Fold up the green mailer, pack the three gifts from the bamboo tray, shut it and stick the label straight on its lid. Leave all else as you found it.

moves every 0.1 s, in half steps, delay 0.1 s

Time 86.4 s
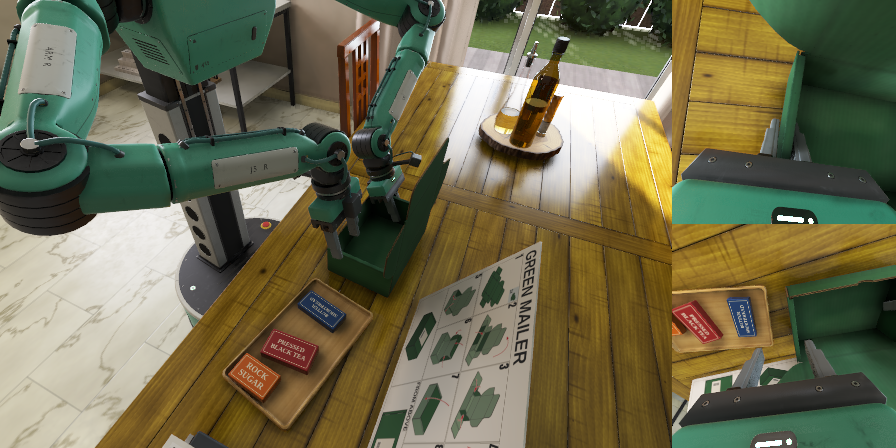C545 R508640373521597488550500587061e419567332 L545670426540589477451500413024e555574511

L499498502
hold
hold
R478518479504504508503 L499460502499500497500
R456538456510510514500 L499420504499502497500e517454512
R445546446513512517500 L502404505501506498500e520440516
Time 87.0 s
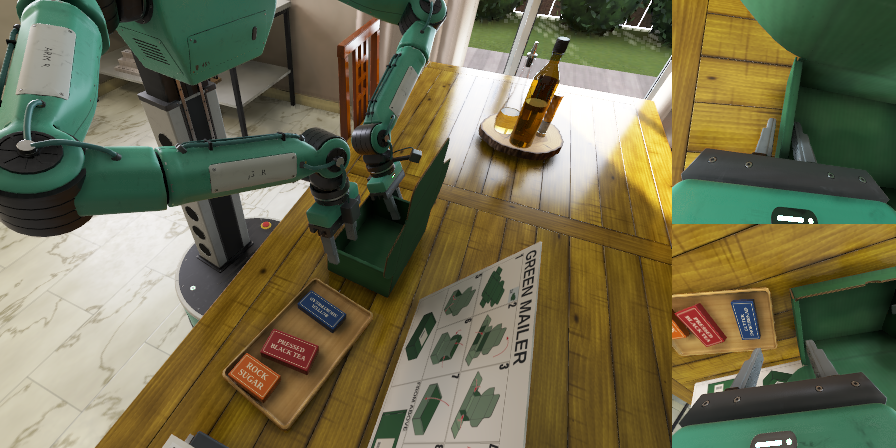C545 R505643370517598490552500586064e418567332 L545665426540589477451500413024e556573512

R446546449513510517500 L505408508504514501506e518436519
R449546447510510519500 L518426521513532505500e520424533
R453542453510510519500 L530442534520552509504
R470524472507508511500 L536452541524562511500
L537452543524564511500
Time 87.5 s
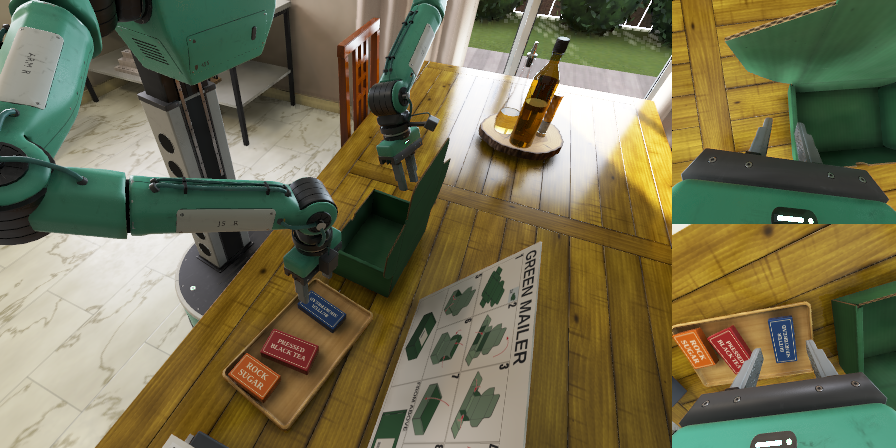C545 R492655356500600500560500580064e408569330 L549645431529593477427506432034e561553520

R497498501 L537450543524566511500
R499498502 L537450543526566511500
L537452543526566510500e499448521
L537452545524564509500e497458514
L537452545524564511500
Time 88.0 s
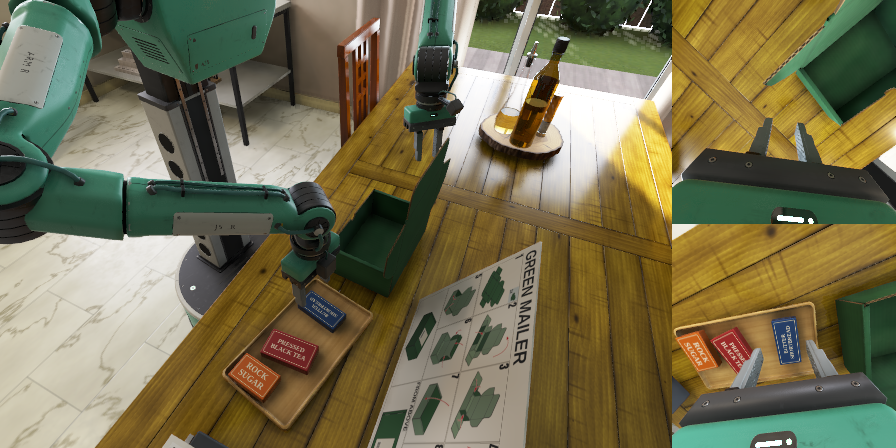C545 R491655355500600500561500579064e407569330 L560632442508599488401507487034e562536531

L533454544524562511500
L521468529515540505500
L507488511506514502500
hold
hold
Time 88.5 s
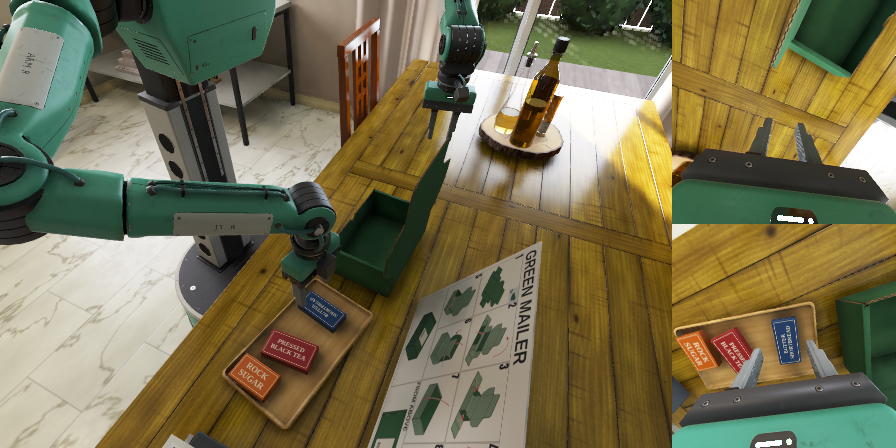C545 R491655356500600500561500579064e407569330 L566624449499600500402500522034e562531535

R514534497500502500500 L497500501
R526568492500504500500
R520574497
R507558498e522524515
R499532502
